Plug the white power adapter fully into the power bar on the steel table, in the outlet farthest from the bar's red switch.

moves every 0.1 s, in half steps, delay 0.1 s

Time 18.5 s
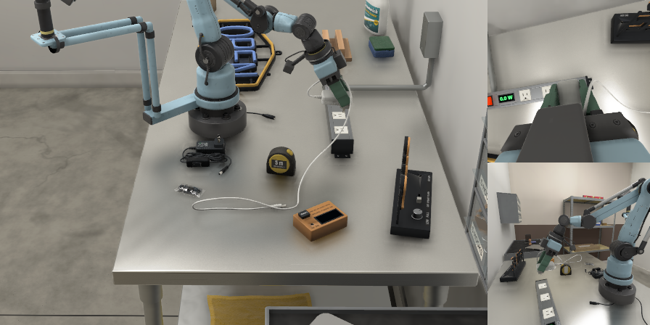C533 R563731673549587498497500400041

R500508500
R498520500
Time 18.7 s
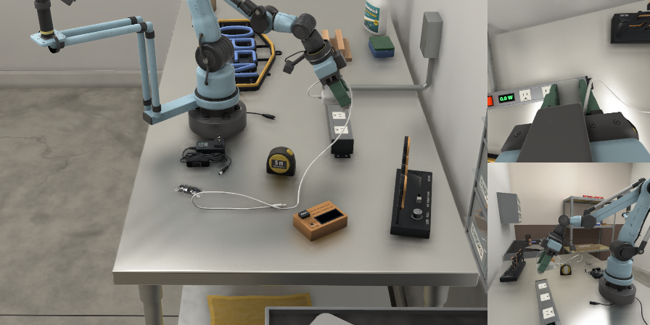C533 R563731673549587498497500400040

R498536500
R498548500
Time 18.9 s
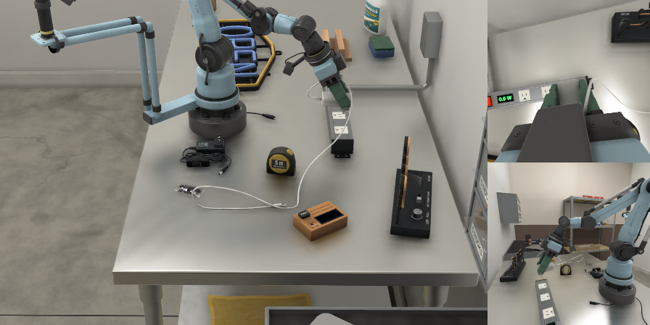C533 R562734673549587498497500400040

R498548500
R498542500
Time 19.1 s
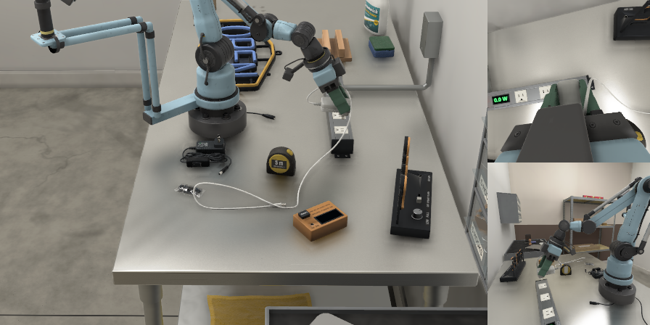C533 R562739673549587498497500400040

R498530500
R498520500
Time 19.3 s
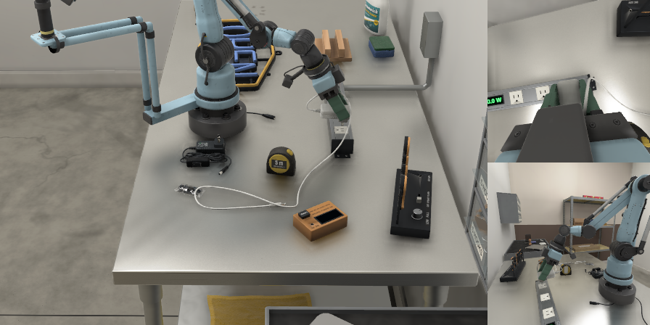C533 R562743673549587498496500400040

R500510500
R500506500
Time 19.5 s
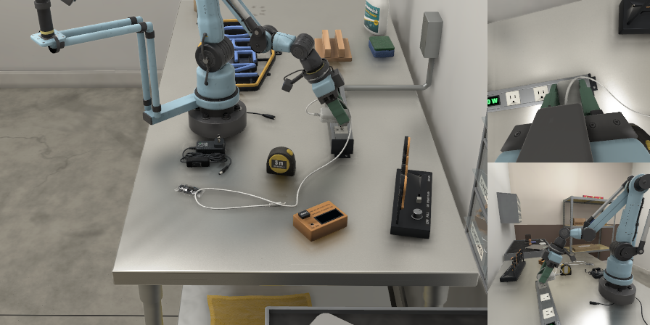C533 R562745673549587498496500400041

hold
hold
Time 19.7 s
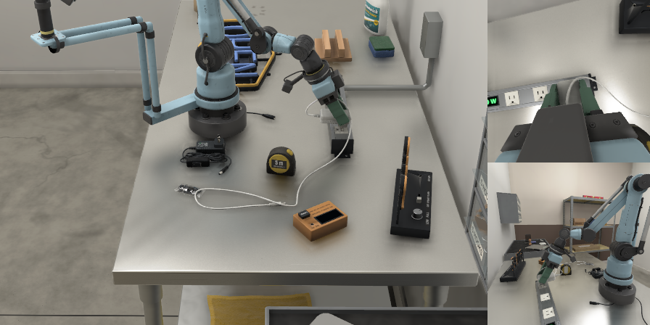C533 R562745673549587498496500400040

R500502498
R499502496
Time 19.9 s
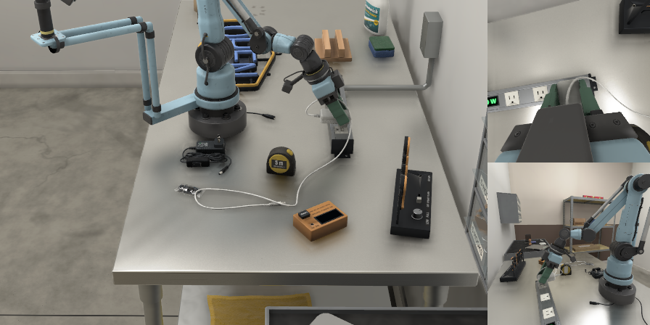C533 R562745673549587498496500400040

R499502494
R499502494
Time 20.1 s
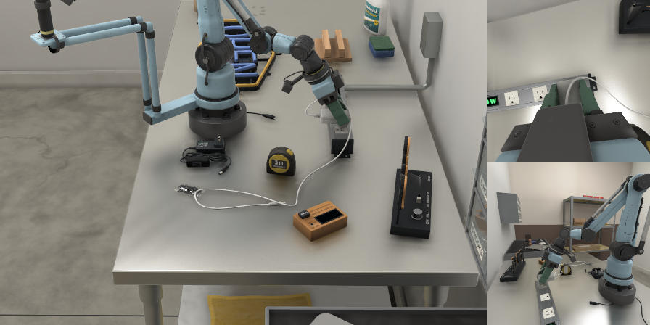C533 R562745672549587498497500400040

R499502494
hold
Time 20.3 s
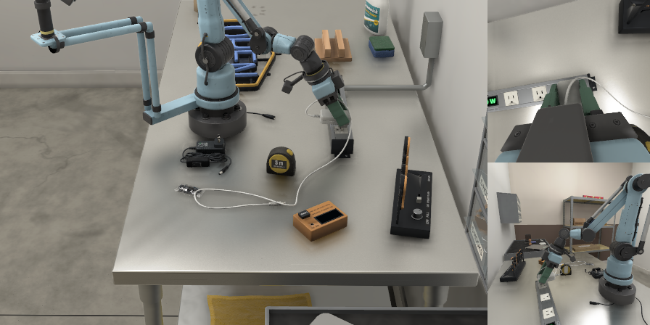C533 R562745672549587499497501400040

R501502494
R505502495
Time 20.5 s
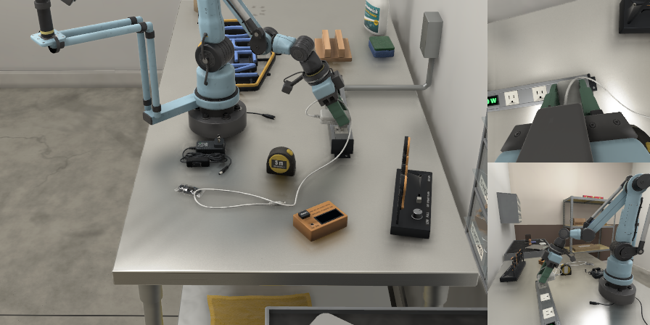C533 R562745672549587500497501400040

R507502495
R508504497496502501500
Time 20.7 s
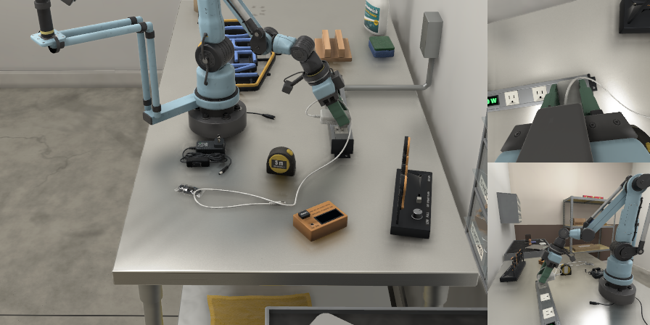C533 R563745672549587500497501400040

hold
hold
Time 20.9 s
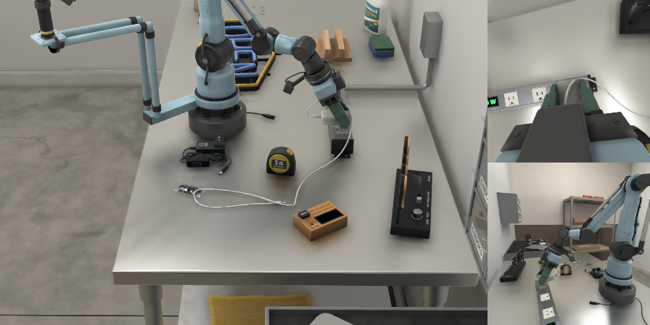C533 R563745672548588499496501400040

R503498495
hold
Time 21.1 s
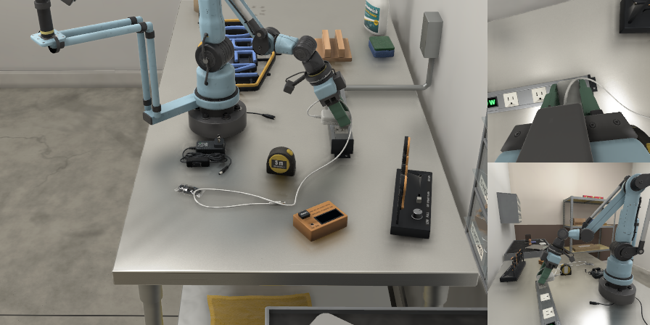C533 R563745672548588499496501400040

hold
R502502498497500492500
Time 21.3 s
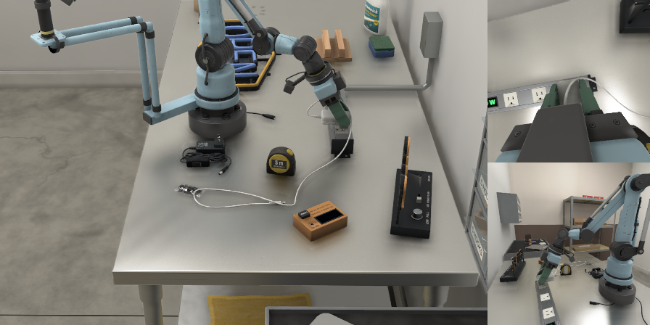C533 R563745672548588499496501400040

R498506500496500488500
R498510500
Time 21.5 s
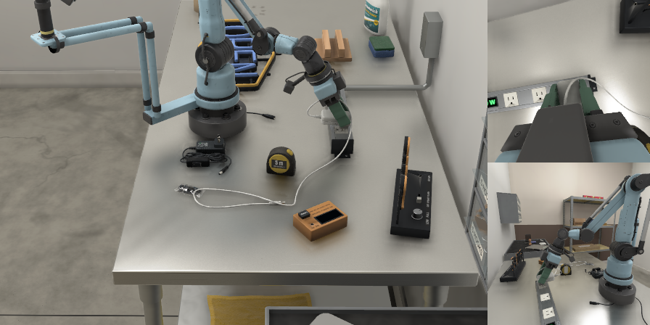C533 R563746672549587499497500400040

R500514500499502494500
R502516500
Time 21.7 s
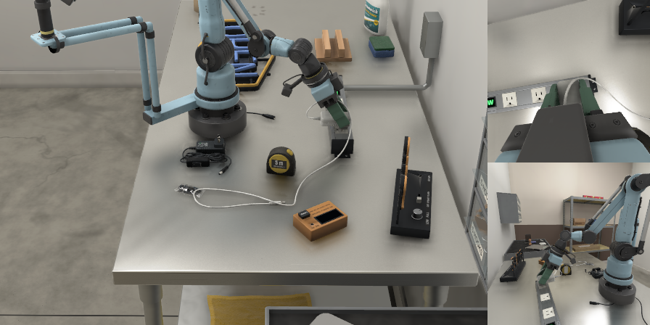C533 R562746672552585498497500400040

R502516500
R502516500
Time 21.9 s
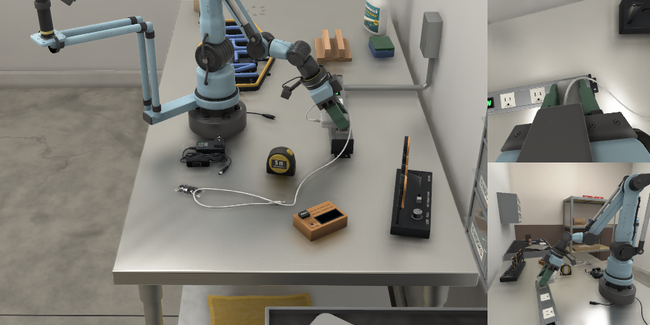C533 R562747672553585498496500400040

R502520500
R502518500500500500500
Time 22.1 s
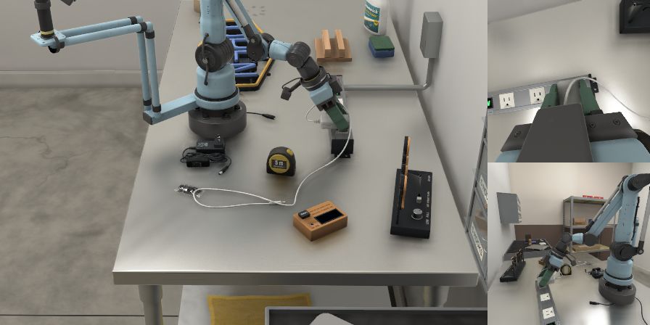C533 R562748672553585498496500400040

R504518499500500500500
hold
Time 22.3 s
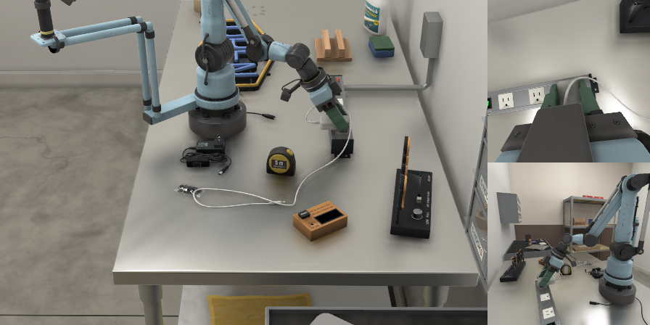C533 R562749672554584498496500400040

hold
hold
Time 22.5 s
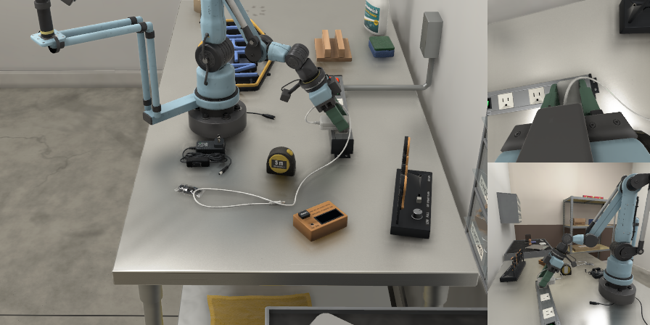C533 R562749672554584497496499400040

R500510498500500502500
R496502501500500500500
R496498499
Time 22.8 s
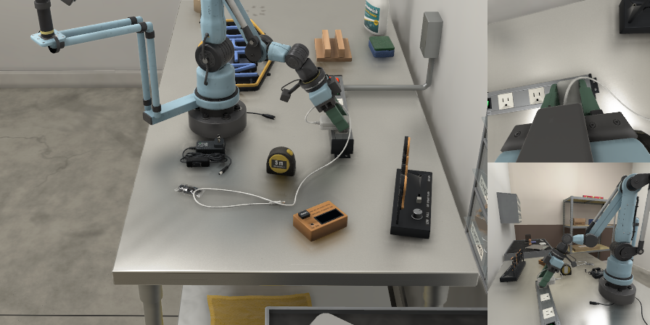C533 R562749672555584497496499400040

R496496499
hold
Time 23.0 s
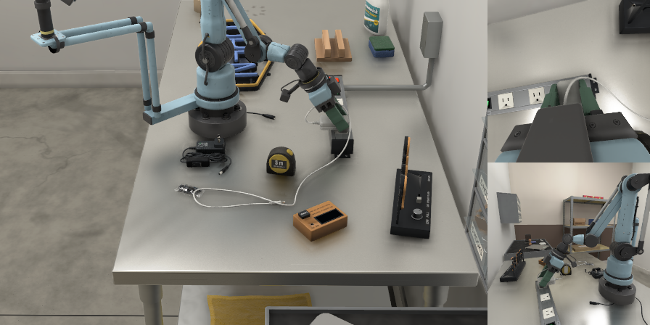C533 R562749672555583497496500400040

hold
R500500500500500500500
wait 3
R500500500500500500524
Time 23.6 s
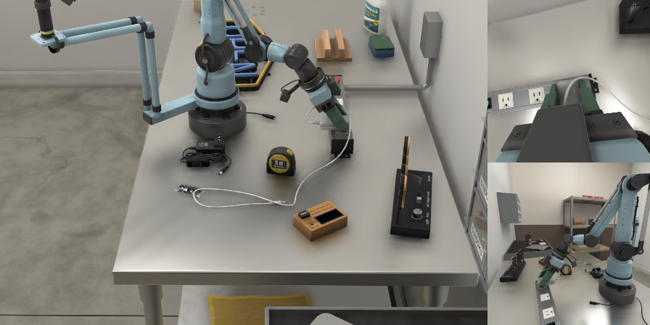C533 R562749672555583498496500400040

hold
hold
hold
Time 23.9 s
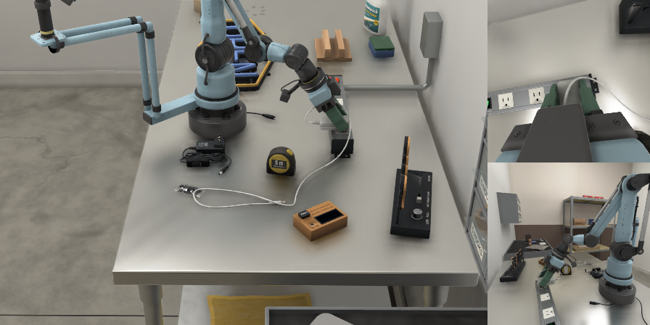C533 R562749672555583498496500400047

hold
hold
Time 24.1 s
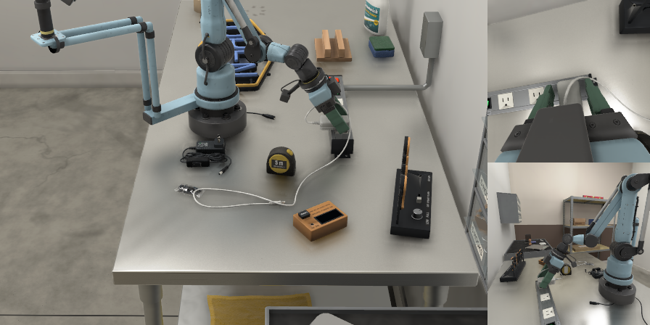C533 R562749672555583498496500400064

hold
R498498500501500504500
R496494501500500512500
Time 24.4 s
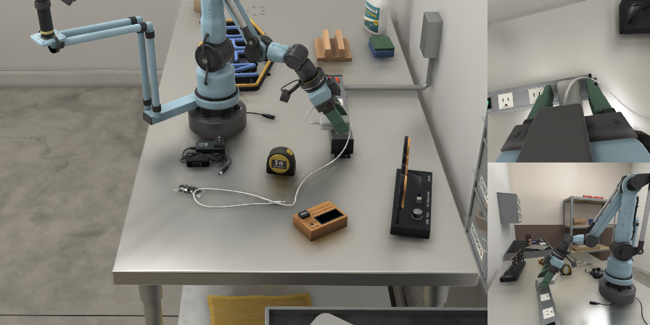C533 R562749672555584498496500400064

R494490501501500522500
R492488499500500530500
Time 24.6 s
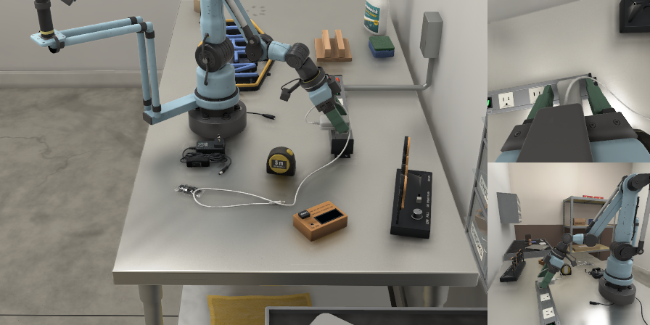C533 R562748672551586498496499400064

R490486499501500536500
R490484499501500540500
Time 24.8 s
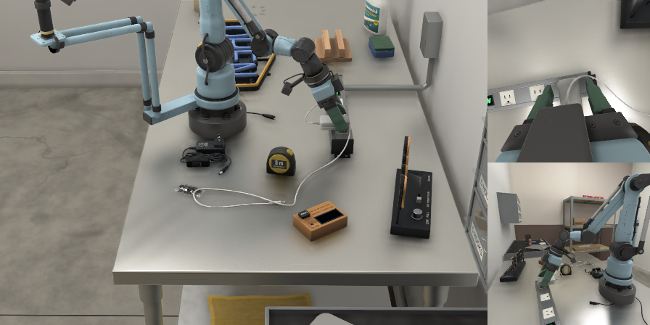C533 R561747672541591498496499400064

R488480502503500540500
R484474502503500538500
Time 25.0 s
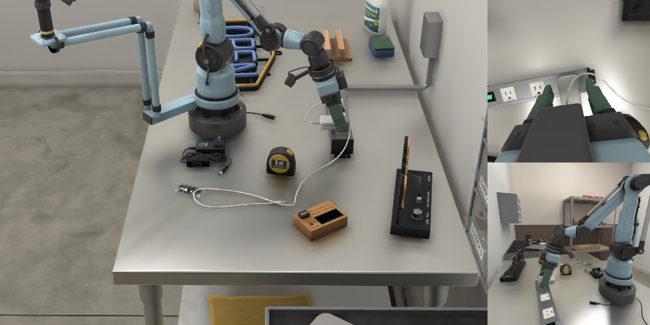C533 R560745672528596499496500400064

R476462501501500534500
R466452501500500528500
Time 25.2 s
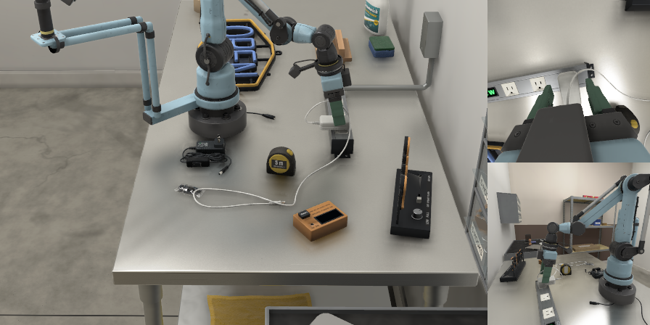C533 R558742673515599500496500400064

R454444502500500518500
R448444503501500508500
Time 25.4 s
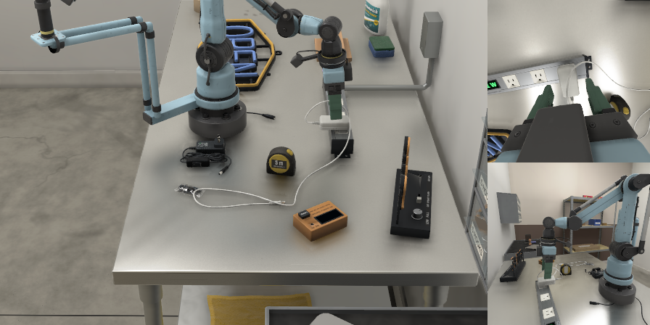C533 R554737673506600499496500400064

R452454501501500504500
R466468501
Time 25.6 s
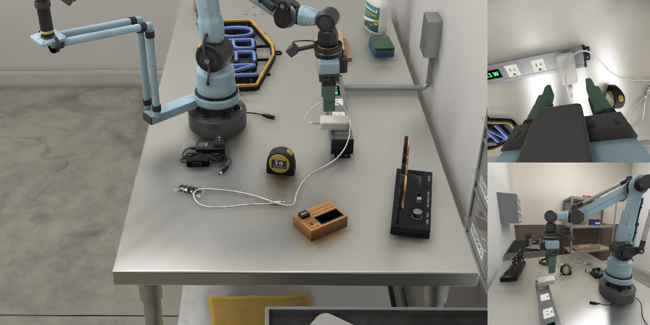C533 R549731673504600500496500400064

R482484500
hold
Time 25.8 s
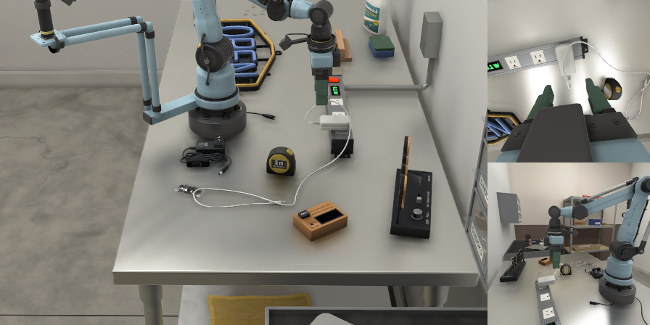C533 R546728673503600500496500400064

hold
hold
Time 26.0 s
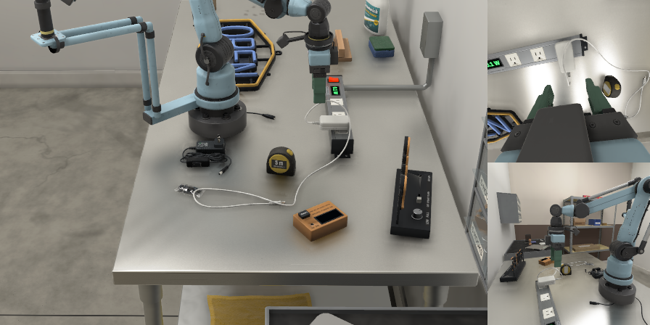C533 R545728673503600500496500400064

R500500500
hold
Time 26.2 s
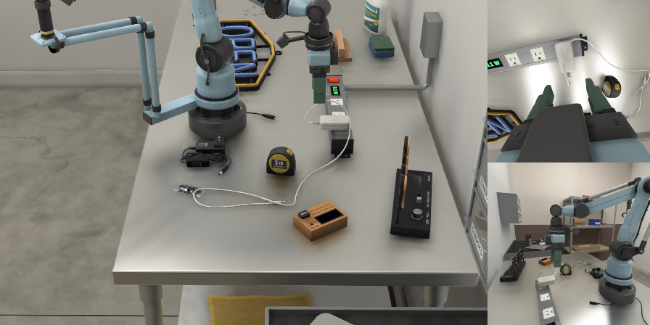C533 R545728673503600500496500400064

hold
hold
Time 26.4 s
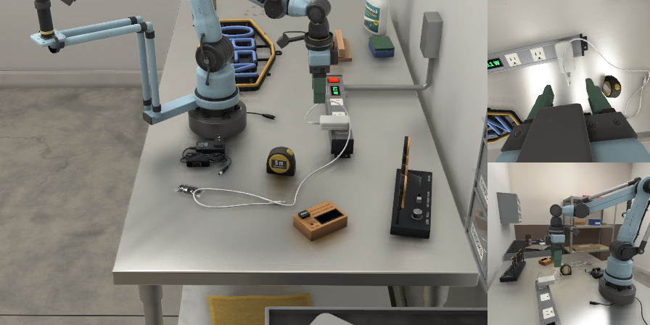C533 R545728673503600500496500400064

hold
hold
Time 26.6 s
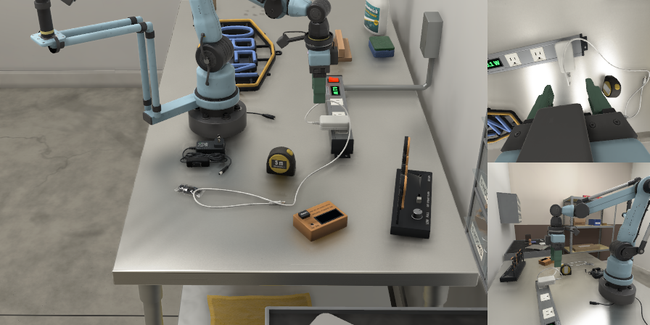C533 R545728673503600500496500400064

hold
hold
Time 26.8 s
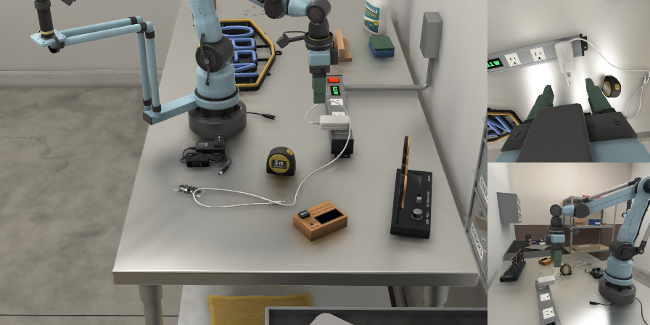C533 R545728673503600500496500400064

done
